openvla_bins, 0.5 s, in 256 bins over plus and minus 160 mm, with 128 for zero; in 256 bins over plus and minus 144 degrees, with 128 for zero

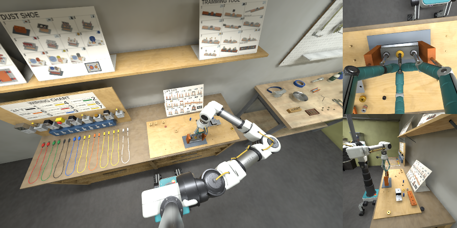R 224 155 956, 0 54 84, -91 -34 22, 4, tips 0 -8 198, 7 4 199, -7 4 199. Base. Camera 1088, -1 -54 -84

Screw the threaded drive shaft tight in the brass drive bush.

128 127 128 128 106 94 13 128 123 129 133 131 130 123 132 130 128 128 128
